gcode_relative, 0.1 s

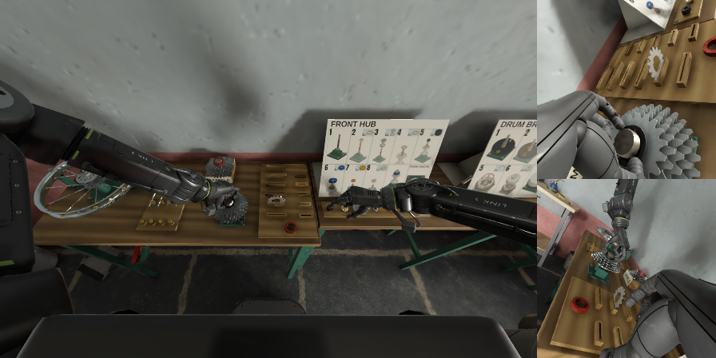R 393 -225 977, 0 42 -91, 34 85 40, 36, tips 13 6 104, 13 73 105, 5 37 63, -8 34 56, -18 33 50. L 443 136 939, -6 -2 -100, -77 64 3, 24, tips 13 -14 91, 14 -63 91, 5 -38 54, -9 -35 48, -18 -35 44. Base. Head 0 52. Camera 129 -1 1476, 62 0 -79, 0 -100 0

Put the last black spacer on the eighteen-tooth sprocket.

T2 G91 G1 X0.0 Y-0.3 Z-0.5 A0.0 B0.0 C0.0 S8.2
